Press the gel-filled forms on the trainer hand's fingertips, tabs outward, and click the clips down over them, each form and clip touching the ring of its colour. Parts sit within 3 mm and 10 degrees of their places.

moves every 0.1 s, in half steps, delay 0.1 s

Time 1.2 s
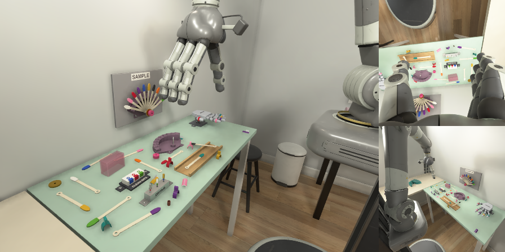C522 R510524377500600500433500426152t500408676i530590678m500590678r470590678e603428399

hold
Ri500503499r500503499
Ri500513494r500513494
Ri500520490r500520490
Ri500528482r500528482
Ri500522485r500522485
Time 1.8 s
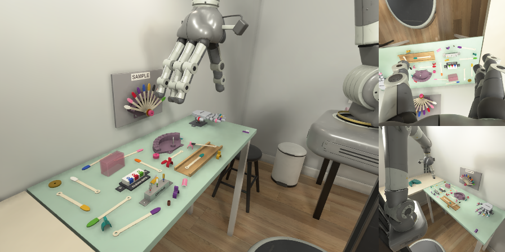C522 R510524377500600500433500426152t500408676i530601674m500590678r470601674e603428399

Ri500515489r500515489
Ri500508494r500508494
hold
Rt500496498m500498500
Rt500498497m500496500
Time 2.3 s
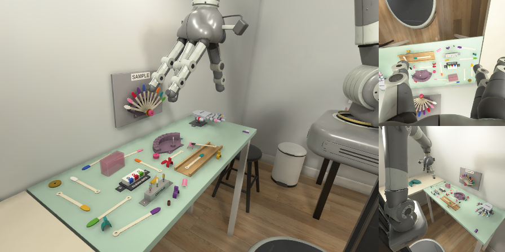C522 R510524377500600500433500426152t500407676i530624657m500590678r470624657e603428399

Rt500503500m500479506
Rt500529510m500476506
Rt500537511m500476505
Rt500538509m500476503
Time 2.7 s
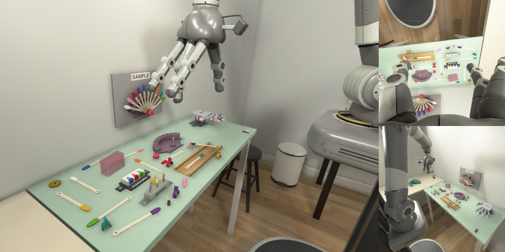C522 R510524377500600500433500426130t500417679i530625657m500570683r470625657e603428399

Rt500531505m500476502
Rt500523501m500476500
Rt500518499m500476498
Rt500515498m500478497
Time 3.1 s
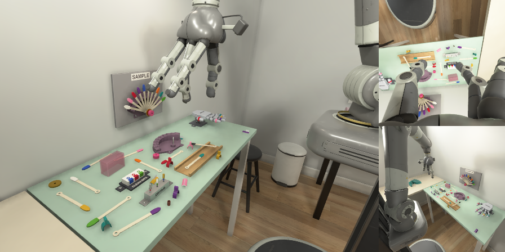C522 R510524377500600500433500426073t500450686i530625657m500546686r470625657e603428399

Rt500515496m500482496
Rt500515495m500487496
Rt500515494m500491496
Rt500517493m500491497
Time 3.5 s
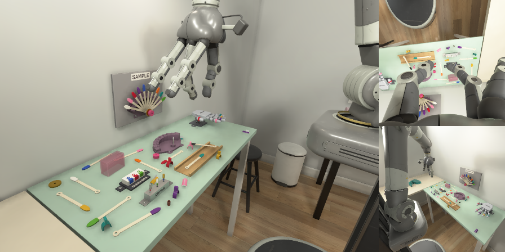C522 R510524377500600500433500426028t500470682i530625657m500521681r470625657e603428399

R500506500500502500500t500509495m500497498
R500514503500504500500
R497538509499514501500
R495568514497526503500
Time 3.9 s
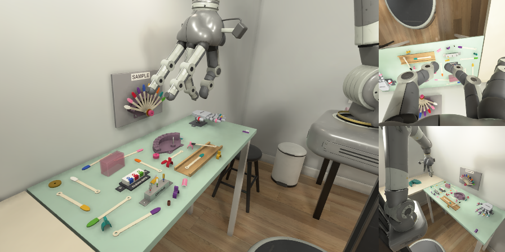C522 R510527378500600500431500428012t500481676i530625657m500516678r470625657e602428399

R493590519496538504500
R490598521497546506500
R491600524497548506500
R492602523496550507500
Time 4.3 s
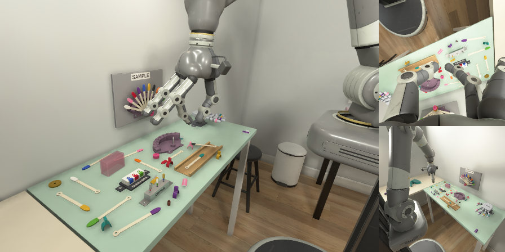C522 R508547382497600498412497452013t500481676i530625657m500517678r470625657e597431400

R491602524497550509500
R492602523499550507500
R493600521499546507500
R493594519500540508500
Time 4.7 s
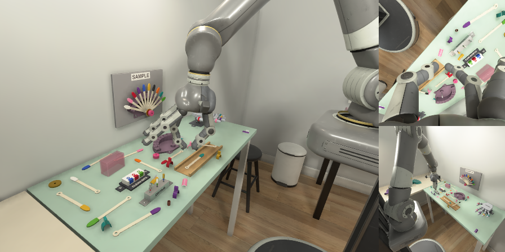C522 R506570387492600499401492489013t500481676i530625657m500517678r470625657e587436401

R496570513500528506500
R497540506500514503500
R499518501500506503500
hold
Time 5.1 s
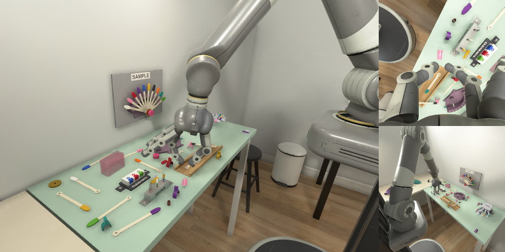C522 R505583390490599500401490506013t500481676i530625657m500517678r470625657e578441400

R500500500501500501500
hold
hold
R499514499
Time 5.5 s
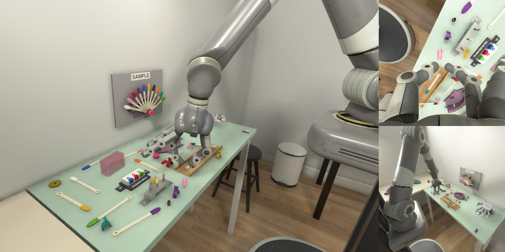C522 R505584390489599501401489507013t500481676i530625657m500517678r470625657e578441399

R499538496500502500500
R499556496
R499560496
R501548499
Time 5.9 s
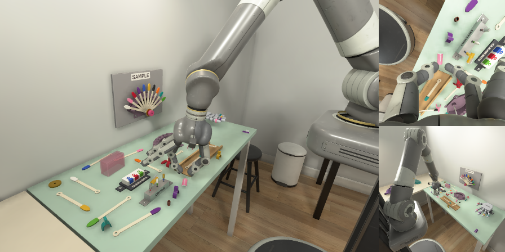C522 R505593389489599501401489508013t500481676i530625657m500517678r470625657e573445398

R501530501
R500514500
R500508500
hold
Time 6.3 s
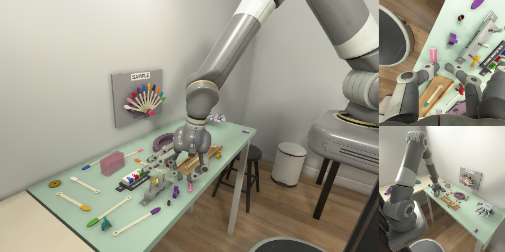C522 R505598389489599501401489508011t500482675i530625657m500517678r470625657e569449398

hold
R500498500t500498501
R500484500
R501458499500504500500
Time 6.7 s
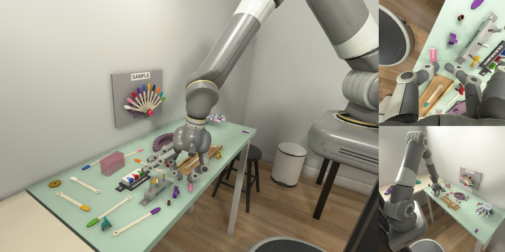C522 R505598389489599501401489508012t500482676i530625657m500517678r470625657e569448398

R504438496500508500500
R510446490500520500500t500501500
R515466484500534500500t500501500
R518484481500540500500
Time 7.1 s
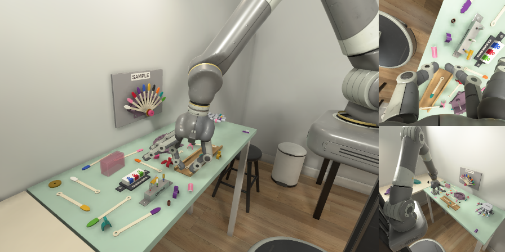C522 R507586387489599502403489520013t500481676i530625657m500517678r470625657e576442396

R519496480500540500500
R514500486500530500500
R507500493500516500500t500499500
hold
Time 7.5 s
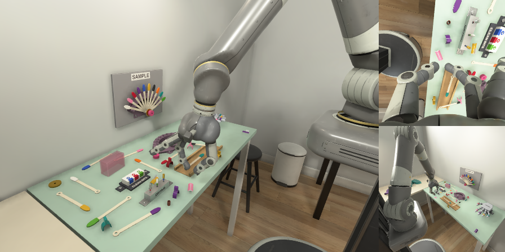C522 R510585384489599505411488544012t500482676i530625657m500517678r470625657e580440390

hold
hold
R500522497
R497544494
R497556494
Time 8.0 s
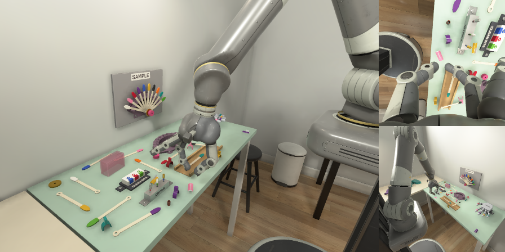C522 R510586384490599505411489545013t500481676i530625657m500517678r470625657e578441389

R499552499
R500536500
R500520500
hold
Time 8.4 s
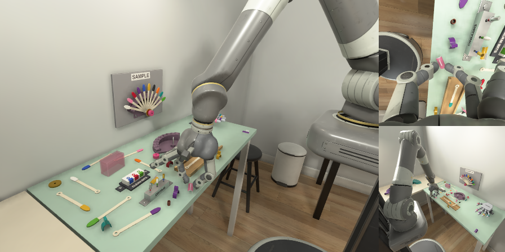C522 R510598383490599505411489545013t500481676i530625657m500517678r470625657e571447387

R500502500
R500500500
hold
Rt500504500m500496500
Rt500505500m500495500
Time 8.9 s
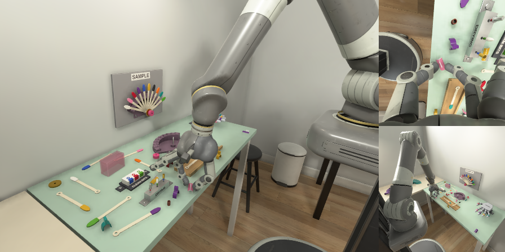C522 R510599383490599505411489545013t500481676i530625657m500517678r470625657e571448387

Rt500505500m500495500
Rt500505500m500495500
Rt500505500m500495500
Rt500505500m500495500
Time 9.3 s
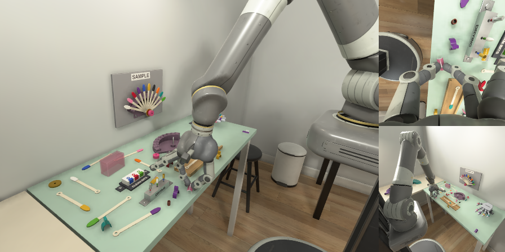C522 R510599383490599505411489545002t500486676i530625657m500511678r470625657e571448387

Rt500503499i500499500m500495498r500499500
Rt500508496i500496503m500486493r500496503
Rt500514492i500493506m500477487r500493506
Rt500516491i500492506m500475486r500492506
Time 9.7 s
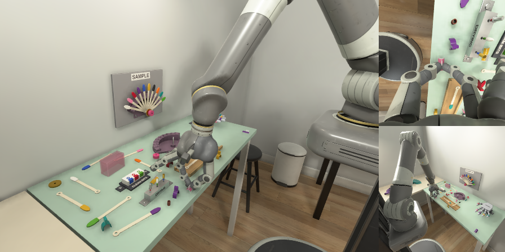C522 R510599383490599505411489545000t500488676i530622659m500509678r470622659e571448387

R500498500t500516492i500492506m500475487r500492506
R500486500i500492506r500492506
R501470501i500492505r500492505
R503440508500498500500i500492505r500492505
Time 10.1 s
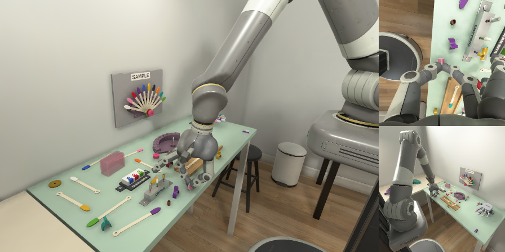C522 R510597383490599505411489545000t500489675i530613666m500508677r470613666e571447387

R506412520501494499500i500492505r500492505
R514400546501484499500i500492505r500492505
R521406576500474500500i500492505r500492505
R529434603499464499500i500491504r500491504
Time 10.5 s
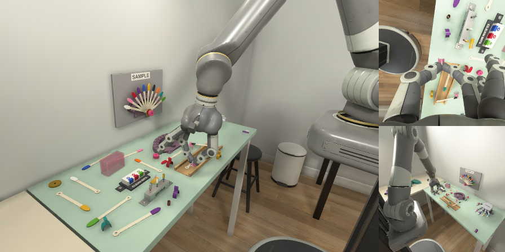C522 R512578390489599505408488537000t500489675i530603672m500508677r470603672e584437392

R533464621500458497500
R533486627501456499500i500495502r500495502
R535496625500458500500
R533500624499458499500
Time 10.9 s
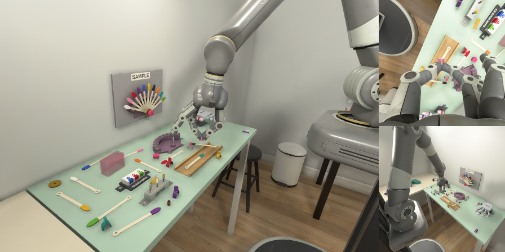C522 R518570413488599501401488510000t500489675i530596675m500508677r470596675e595432406

R533502624500456497500
R533502624501456499500
R533500624503456500500
R535500622500456500500
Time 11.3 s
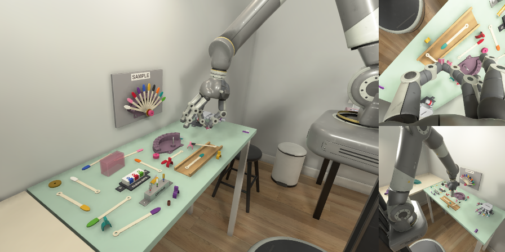C522 R526570444489599497404489473000t500489675i530595676m500508677r470595676e600432419

R532500622500458500500
R533500624503458500500
R535500622501456499500
R533500621500456500500
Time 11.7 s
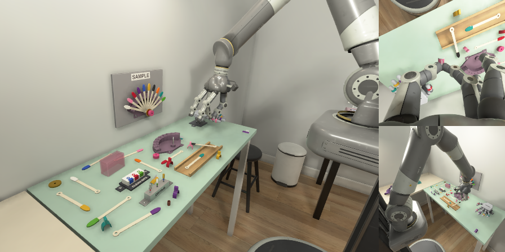C522 R534570471491599494419489443000t500489675i530595676m500508677r470595676e603436434

R530500621500458500500
R527500607501462499500
R524502587503468500500
R515502556501480501500
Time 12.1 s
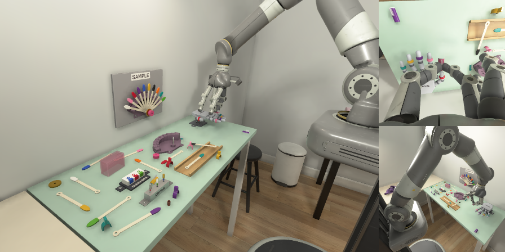C522 R541570496494599490440489421000t500489675i530595676m500508677r470595676e606444449

R508500527500490500500
R502500510
R499500501503500500500
hold
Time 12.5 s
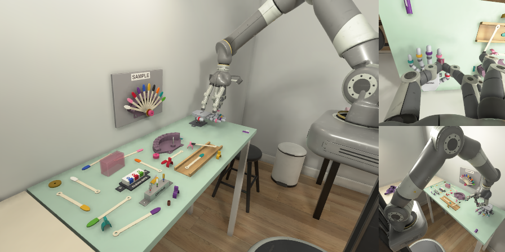C522 R542571502494599490446488417000t500489675i530595676m500508677r470595676e607447453

hold
R513506493497500497500
R524514487497500494500
R527524487496502493500
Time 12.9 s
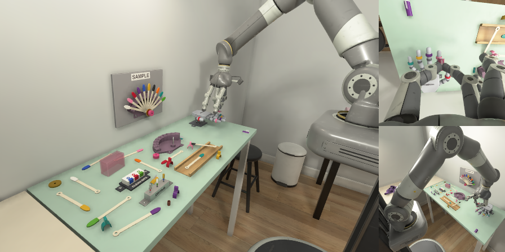C522 R544572501495599490446489417000t500489675i530595676m500508677r470595676e607447453

R520530488496502493500
R511534494497502494500
R506532497497500497500
R501528499
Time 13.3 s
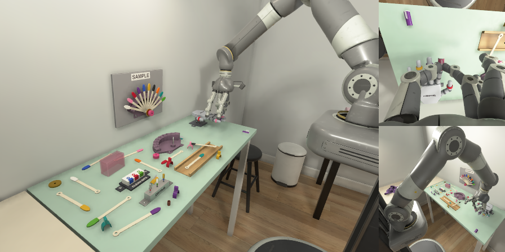C522 R548578499500599487444489418000t500489675i530595676m500508677r470595676e606448455

R499520501
R497514500
R497510500
R499506501
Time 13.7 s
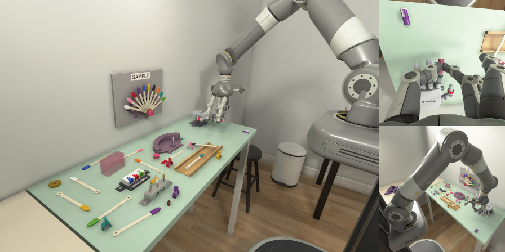C522 R548583499500599486445489418000t500489675i530595676m500508677r470595676e604451457

R500504500
R500504500
R500504500
hold
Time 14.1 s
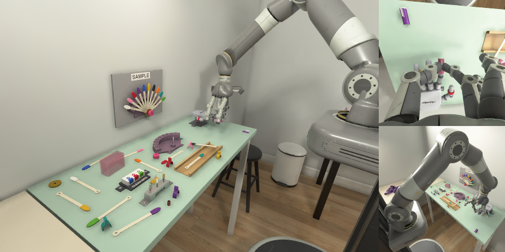C522 R548583499500599486445489418000t500489675i530595676m500508677r470595676e604451458

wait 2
Rt500508497m500487494
R500498500t500499500m500499500
Rt500498500m500501500
Rt500497500m500502500
Rt500497499m500503499
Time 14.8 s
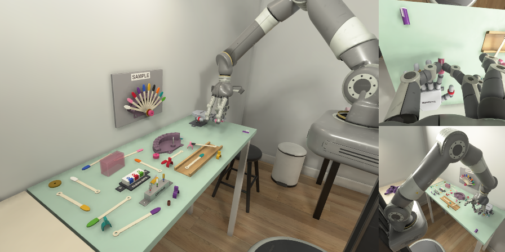C522 R548583499500599486445489418000t500487675i530595676m500510678r470595676e604451457

R500498500t500495500i500509496m500506500r500509496
R500486500t500495500i500519490r500519490
R500472500t500497501i500520489r500520489
R506450500i500517488r500517488
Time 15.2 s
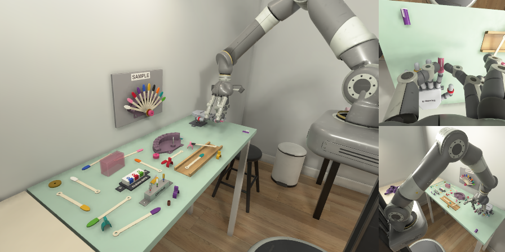C522 R548581499500599487445489418010t500482675i530607670m500515678r470607670e605451457

R517438503i500512491r500512491
R545454505501496501500t500499500i500509492r500509492
R574484507501494504500i500506495r500506495
R599512512501492504500i500502498r500502498
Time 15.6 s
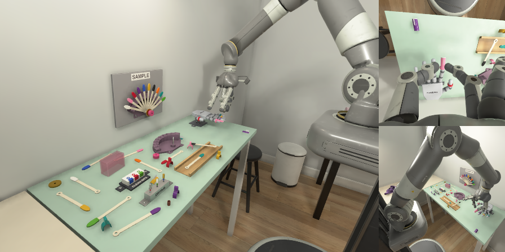C522 R555571499499599488446489416012t500481676i530622659m500516678r470622659e610445452

R612534514503490506500
R605554512503490506500i500505496r500505496
R588560510501492504500
R555546506501496501500i500503497r500503497
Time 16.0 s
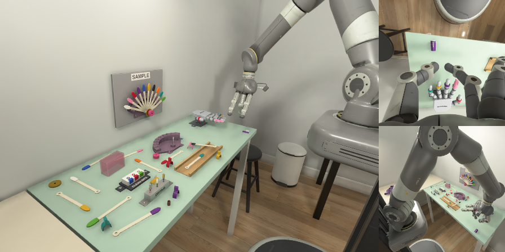C522 R578580502495599489453488413012t500481676i530623658m500516678r470623658e622442452

R527528504
R510510501
hold
hold
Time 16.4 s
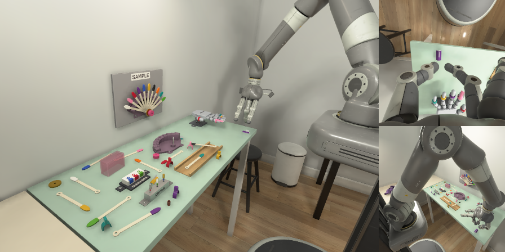C522 R583585503495599490454489412012t500481676i530625657m500516678r470625657e625444455

R499500499500498500500
hold
hold
R504522501500502500500
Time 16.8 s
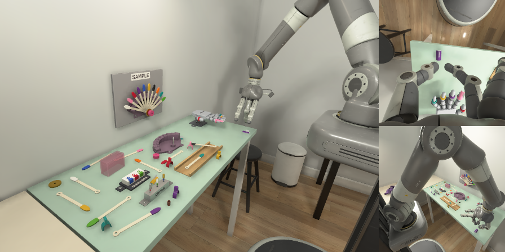C522 R583585503495599490455489412012t500481676i530625657m500516678r470625657e625444455

R507544501
R507554501500502500500e488524527
R504552501
R501538499
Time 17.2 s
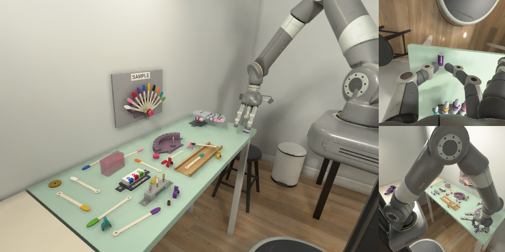C522 R585595503495599490453488412012t500481676i530625657m500516678r470625657e623447460

R500520500
R500508500
hold
hold
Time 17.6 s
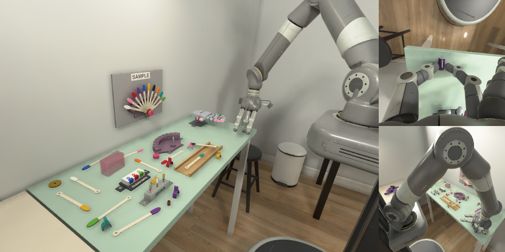C522 R585599503495599490453489412012t500481676i530625657m500516678r470625657e622450463

hold
Rt500504500m500495500
hold
Rt500504500m500495500
Rt500504500m500495500
Rt500504500m500495500
